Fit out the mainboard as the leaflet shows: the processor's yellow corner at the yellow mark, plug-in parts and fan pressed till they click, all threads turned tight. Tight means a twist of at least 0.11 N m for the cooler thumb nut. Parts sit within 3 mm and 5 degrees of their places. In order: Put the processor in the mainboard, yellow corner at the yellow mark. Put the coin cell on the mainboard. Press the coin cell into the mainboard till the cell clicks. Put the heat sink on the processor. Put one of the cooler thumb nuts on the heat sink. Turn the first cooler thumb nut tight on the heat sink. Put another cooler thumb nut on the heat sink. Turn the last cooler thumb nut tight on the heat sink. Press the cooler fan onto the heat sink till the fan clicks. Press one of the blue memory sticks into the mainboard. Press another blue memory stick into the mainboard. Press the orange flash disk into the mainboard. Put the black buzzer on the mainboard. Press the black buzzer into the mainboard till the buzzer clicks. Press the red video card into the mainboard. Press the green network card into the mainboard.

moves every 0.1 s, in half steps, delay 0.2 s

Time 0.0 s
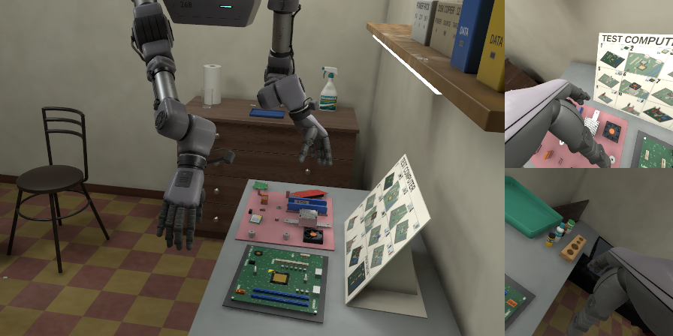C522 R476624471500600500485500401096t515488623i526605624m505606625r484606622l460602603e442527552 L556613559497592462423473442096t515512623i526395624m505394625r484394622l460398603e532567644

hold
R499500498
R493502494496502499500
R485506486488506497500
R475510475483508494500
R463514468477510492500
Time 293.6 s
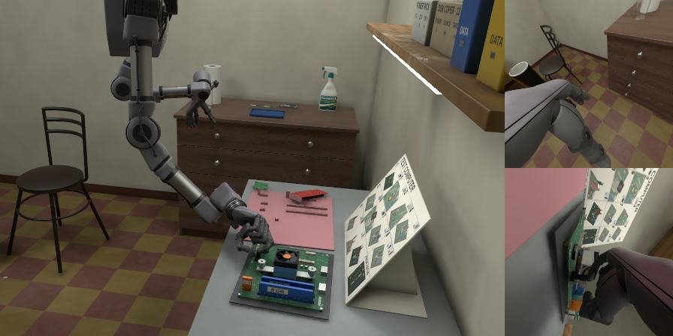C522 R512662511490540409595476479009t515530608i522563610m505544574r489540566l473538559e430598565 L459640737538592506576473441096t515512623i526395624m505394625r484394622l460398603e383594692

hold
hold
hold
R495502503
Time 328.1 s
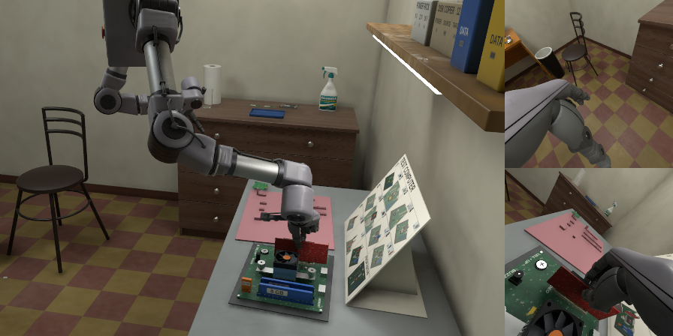C522 R543656513513598512520486597006t514539622i522560626m505560625r488543556l472540551e463575488 L448640699536592513585473455096t515512623i526395624m505394625r484394622l460398603e382594642

hold
R496508499
R494512499
R492514498
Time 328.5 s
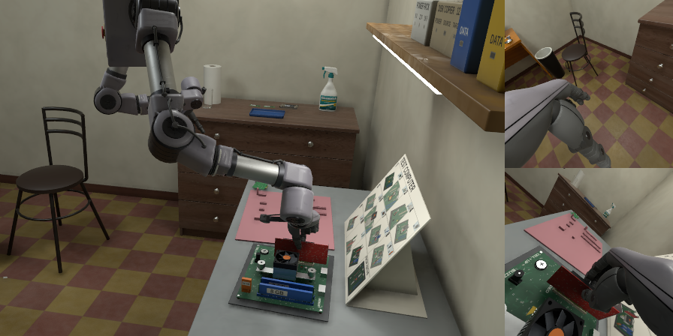C522 R543656513513598512520485597006t514539622i522560626m505560625r488543556l472540551e463575488 L448640699536592513585473455096t515512623i526395624m505394625r484394622l460398603e382594642

R490518498
hold
hold
hold
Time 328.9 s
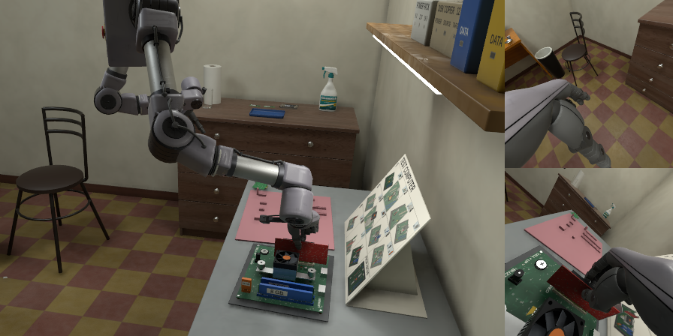C522 R543656513514598513520485597006t514539622i522560626m505560625r488543556l472540551e463575488 L448640699536592513585473455096t515512623i526395624m505394625r484394622l460398603e382594642

R490520498501500502500t508542473i498473486m500474485
R489524495504500501500t508542472i498472486
R487528495504500501500
R484530496504500501500
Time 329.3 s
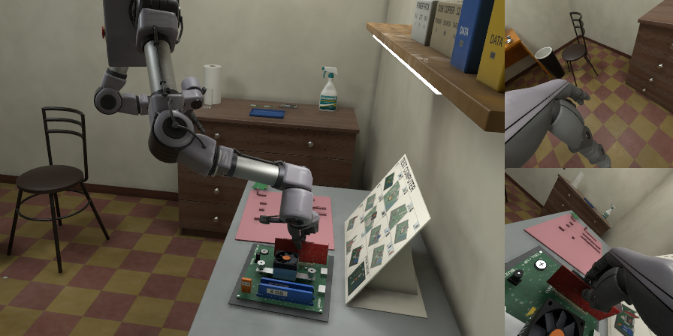C522 R543656513514598514520483596005t514540622i522560626m505560626r488543556l472540551e463575488 L449640699536592513585473455096t515512623i526395624m505394625r484394622l460398603e382594642

R483532496
R483532496
Rt509538475m500470483
hold
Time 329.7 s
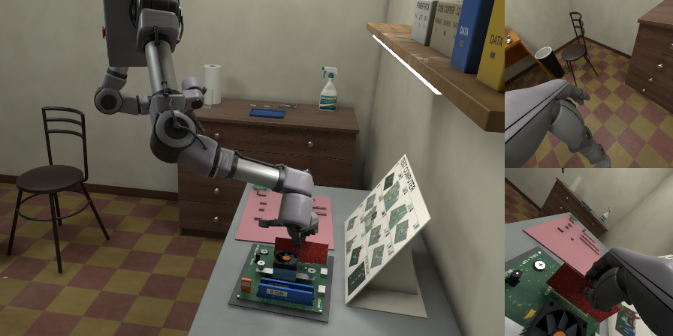C522 R543657513515597517520480596005t513544620i522563626m505564627r488543556l472540551e464576489 L449640699536592513585473455096t515512623i526395624m505394625r484394622l460398603e382594642

hold
hold
hold
hold
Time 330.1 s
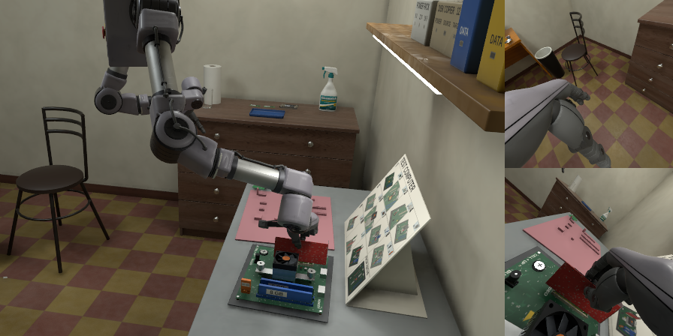C522 R543657513515597517520480596004t513544620i522564627m505564627r488543556l472540551e463576489 L449640699536592513585473455096t515512623i526395624m505394625r484394622l460398603e382594642

hold
hold
R485524492
R489518495
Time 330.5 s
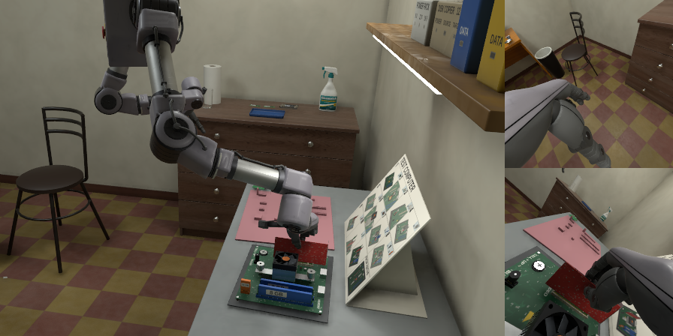C522 R543657513515597517520480596004t513545619i522564627m505564627r488543556l472540551e463576489 L449640699536592513585473455096t515512623i526395624m505394625r484394622l460398603e382594642

R492512498
R498506501
R501502502
R501502502
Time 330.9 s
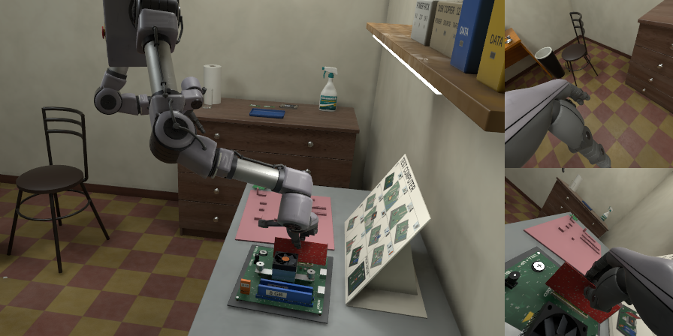C522 R543657513514598516520481596005t513544620i522563626m505564627r488543556l472540551e463576488 L448640699536592513585473455096t515512623i526395624m505394625r484394622l460398603e382594642

hold
hold
R499502498t507533481i498473488m500473486l500500499
R498500493t506527486i498477490m500477488
R498500491t505520491i498481493m500481491
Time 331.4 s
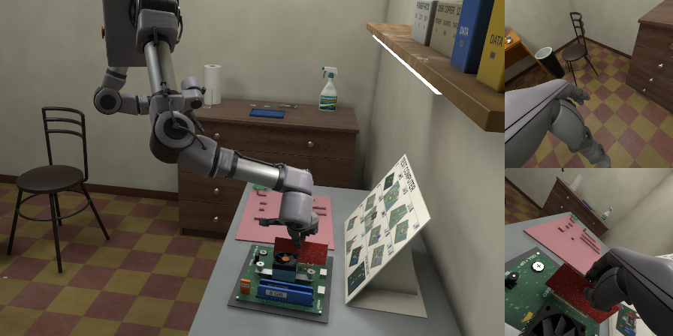C522 R543657513514598516520482596005t513543620i522563626m505563627r488543556l472540551e464576488 L448640699536592513585473455096t515512623i526395624m505394625r484394622l460398603e382594642

R496502491t504517493i499484494m500484493
R496502491t503515494i499486495m500487494
R496502491t502514495i499488496m500488495
Rt502514495i499490497m500490496
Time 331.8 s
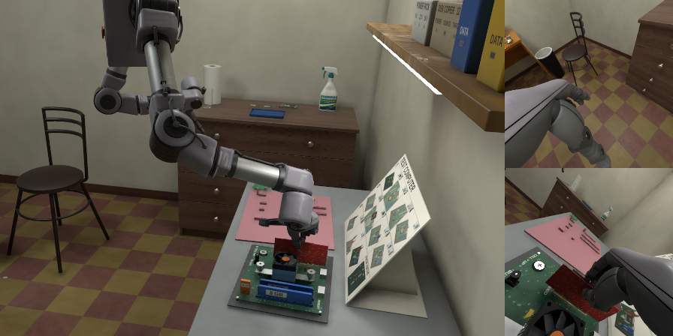C522 R543656512514598516520481596007t514540622i522561626m505562626r488543556l472540550e464574487 L448640699536592513585473455096t515512623i526395624m505394625r484394622l460398603e382594642

Rt502513496m500491497
Ri499492497m500492497
Rt502513495
Rt501512496i499492498m500493497
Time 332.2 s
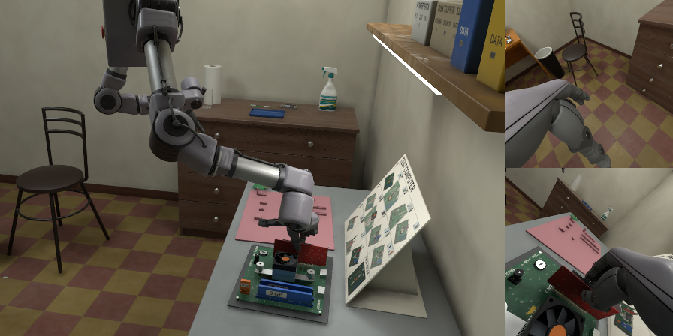C522 R543656511514598516520481596008t514538623i522561626m505561626r488543556l472540550e464574487 L448640699536592513585473455096t515512623i526395624m505394625r484394622l460398603e382594642

R500504502t501506498i500496499m500496499
R501500504t500499500i500499500m500499500
R500500506i500501500m500501500
Rt500499500
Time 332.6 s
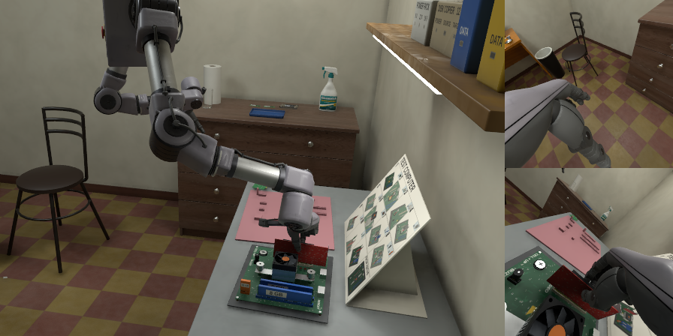C522 R543656511514598516520481596009t514538623i522562626m505562627r488543556l472540550e464574487 L448640699536592513585473455096t515512623i526395624m505394625r484394622l460398603e382594642

Ri500501500
Rt500499500i500501500m500501500
Rt500494500i500505499m500505499r500499501l500500501
Rt501487501i501507499m500508499r500499505l500499504
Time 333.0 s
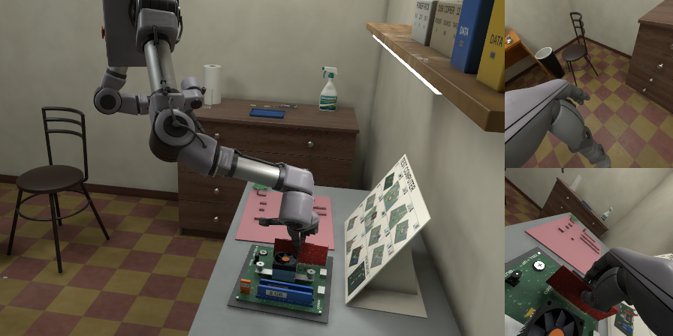C522 R543656511514598516520482596012t514536623i522563626m505563627r488543556l472540550e464574487 L448640699536592513585473455096t515512623i526395624m505394625r484394622l460398603e382594642

R502490500t501487501i501508499m500508499r500497506l500499505
R502472499r500498507l500499504
R500456498499504506500i500502500r500499505l500499504
R496446499496512516500m500500499r500500504l500499504
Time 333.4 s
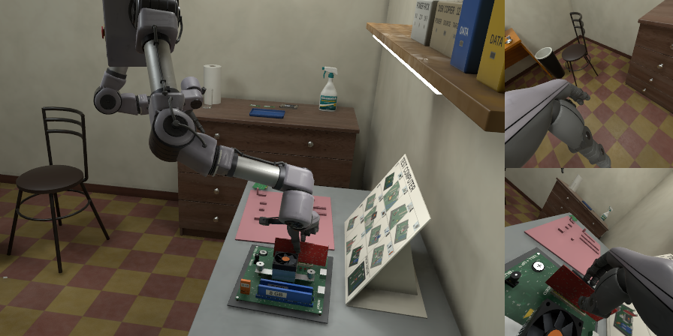C522 R543653512514598516520482596033t515524624i523571625m505572626r489540562l473539555e463573486 L448640700536592513585473455096t515512623i526395624m505394625r484394622l460398603e382594642

R491456504491522529500m500499500
R486474505486536546500
R486492505482548555500
R488498505480554555500
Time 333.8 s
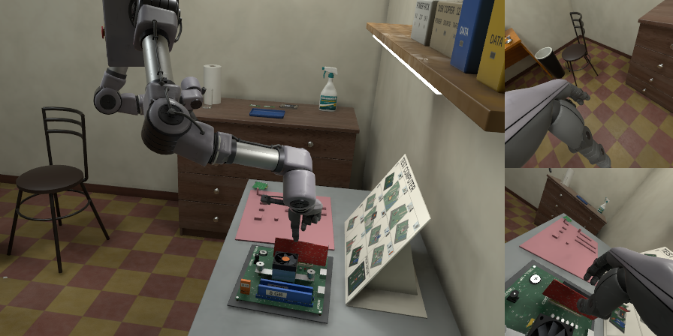C522 R541645511496600509537493593034t515522624i523572625m505571625r489540565l473538559e462567480 L448640699536592513585473455096t515512623i526395624m505394625r484394622l460398603e382594642

R493498504477558550500
R493498502474560545500
R495500503471566540500
R497500503471568534500
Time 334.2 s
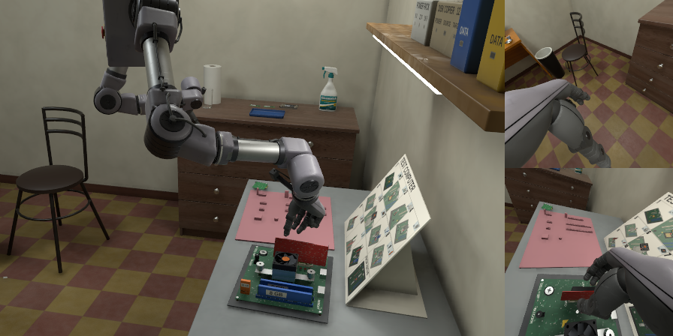C522 R537644512463593503567525570034t515522624i523572625m505571625r489540566l473538559e462573485 L448640699536592513585473455096t515512623i526395624m505394625r484394622l460398603e382594642

R500500502471568526500
R504498501470572521500
R504498501471572515500
R503498503470574511500
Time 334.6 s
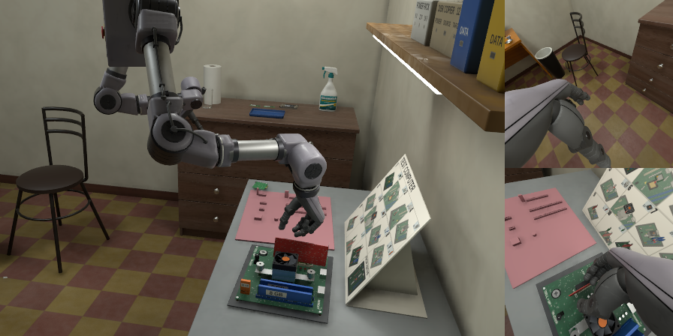C522 R537644512447584508583550523034t515522624i523572625m505571625r489540566l473538559e462579492 L448640699536592513585473455096t515512623i526395624m505394625r484394622l460398603e382594642

R504498501470574505500
R506498501471574499500
R506498501471576493500
R506498501472576489500
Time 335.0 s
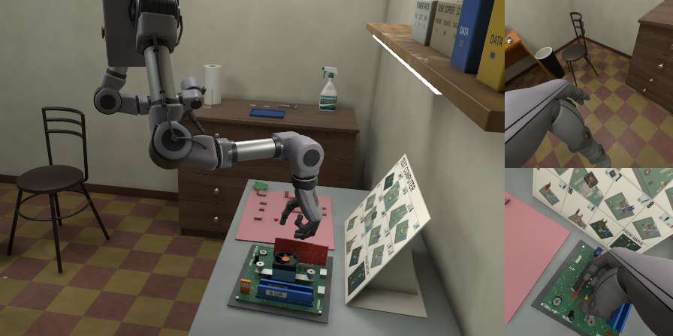C522 R538643513450585518579553469034t515522624i523572625m505571625r489540566l473538559e461585499 L448640699536592513585473455096t515512623i526395624m505394625r484394622l460398603e382594642

R506496501473574485500
R506496500474572481500
R504498499475570477500
R504498501474570473500
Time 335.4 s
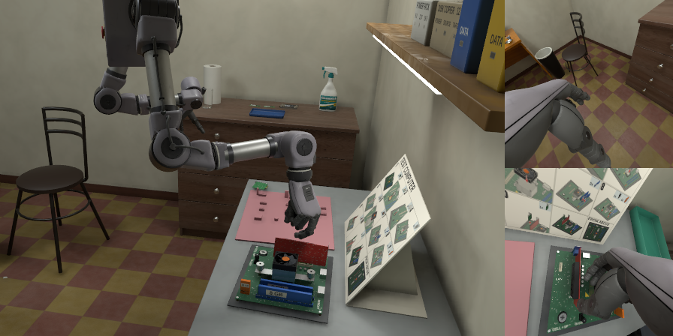C522 R540642513471593523554536423034t515522624i523572625m505571625r489540566l473538559e458591509 L448640699536592513585473455096t515512623i526395624m505394625r484394622l460398603e382594642

R502498500475568469500
R502498500476568465500
R502500500477568461500
R503500503477566461500
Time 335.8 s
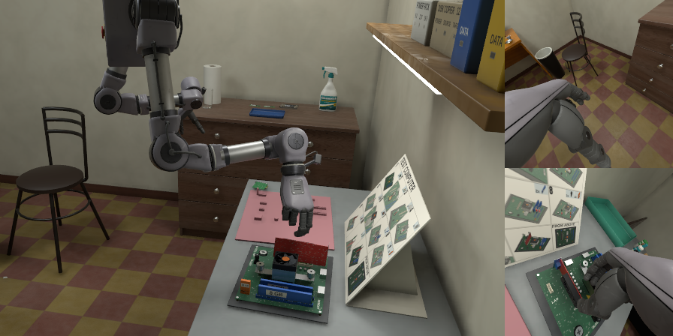C522 R541642513501599513514513402034t515522624i523572625m505571625r489540566l473538559e455597522 L448640699536592513585473455096t515512623i526395624m505394625r484394622l460398603e382594642

R501510502481550470500
R502526500488530483500
R500528498496512493500
hold
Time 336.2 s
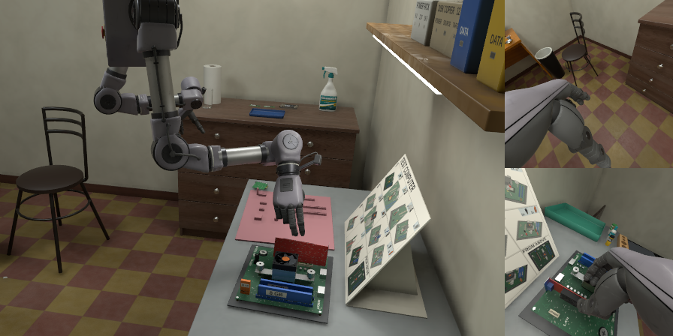C522 R543644512524597495480500402034t515522624i523572625m505571625r489540566l473538559e455599532 L448640700536592513585473455096t515512623i526395624m505394625r484394622l460398603e382594642

hold
hold
R500510502
R500522502
R500530502
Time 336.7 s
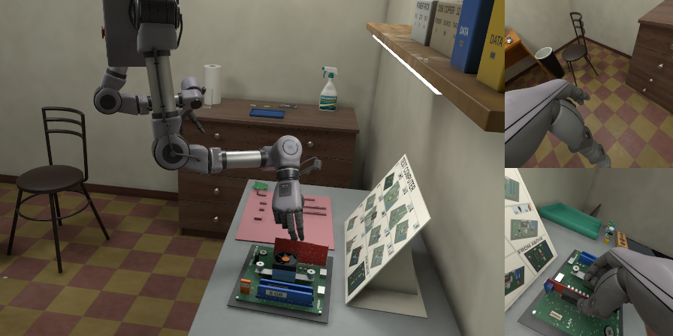C522 R543646512525597495478500402034t515522624i523572625m505571625r489540566l473538559e455600533 L448640699536592513585473455096t515512623i526395624m505394625r484394622l460398603e382594642

R500530502499500498500
R500526500
R498522500500500500500
R500514500
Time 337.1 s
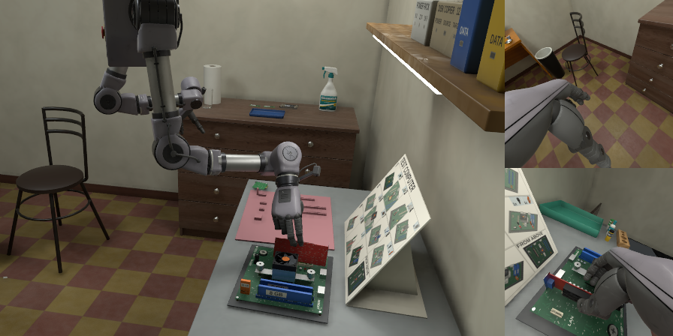C522 R543652513526596494478500402034t515522624i523572625m505571625r489540566l473538559e455600534 L448640699536592513585473455096t515512623i526395624m505394625r484394622l460398603e382594642

R500508500
R500504500
hold
hold
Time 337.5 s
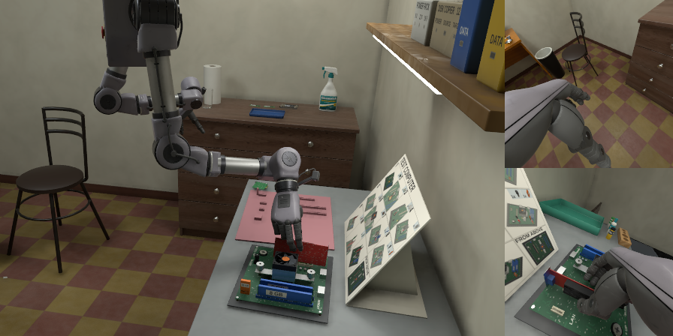C522 R543655513525597494478500402034t515522624i523572625m505571625r489540566l473538559e455600535 L448640699536592513585473455096t515512623i526395624m505394625r484394622l460398603e382594642

R500500498t500501500i500499500m500498500
R499500496t500504500i500495500m500495500
R499500496m500495500
R499500496t500504500i500495500m500494500
Rt500503500i500495500m500494500
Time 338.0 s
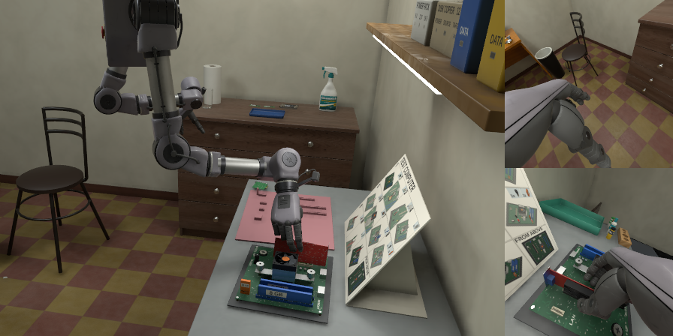C522 R543655512525597494478500402029t515524624i522569625m505568626r489540566l473538559e455600534 L448640699536592513585473455096t515512623i526395624m505394625r484394622l460398603e382594642

Rt500503500i500495500m500494500
Rt500503500i500495500m500494500
Rt500504500i500495500m500494500
Rt500504500i500495500m500494500
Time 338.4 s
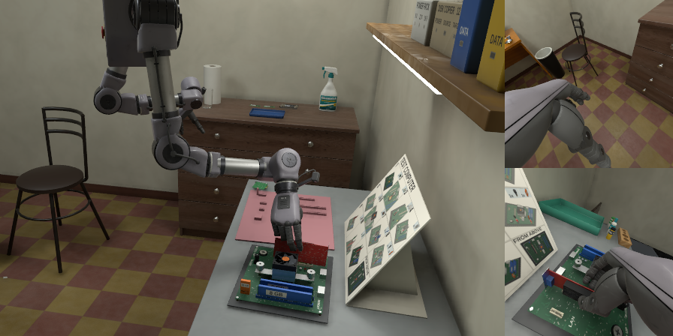C522 R543655512525597494478500402019t515528624i522563625m505561626r489540566l473538559e455600534 L448640699536592513585473455096t515512623i526395624m505394625r484394622l460398603e382594642

Rt500504500i500495500m500494500
Rt500499500i500495500m500499499
Ri500495500
Ri499494500
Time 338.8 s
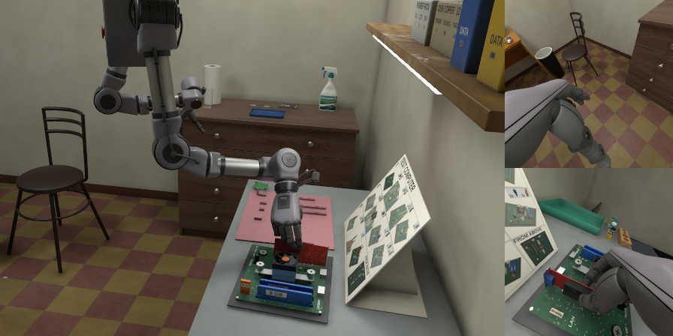C522 R543655512525597494478500402011t515530625i521557625m505555626r489540566l473538559e455600534 L448640699536592513585473455096t515512623i526395624m505394625r484394622l460398603e382594642

Rt502518495i499493497m500491496r500500499
Rt504534486i499487493m500484492r500500497l500500498
Rt506545476i498481488m500479488
Rt506542478i498479489r500500497l500500498
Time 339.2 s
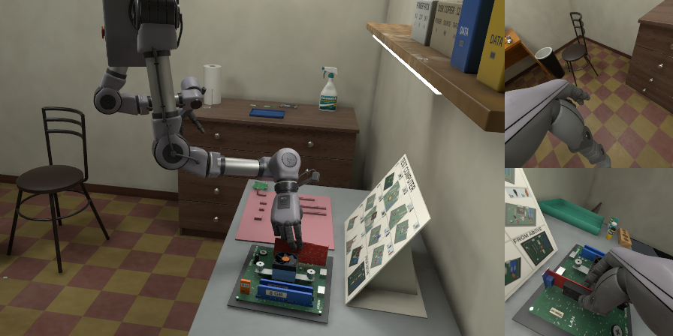C522 R543655512525597494478500402008t515530624i521553626m505554624r489540565l473538559e455600534 L448640699536592513585473455096t515512623i526395624m505394625r484394622l460398603e382594642

R500500500r500500497l500500498
R499500498505500497500l500500498
R497502495508500494500r500500497l500500498
R495502495510500494500
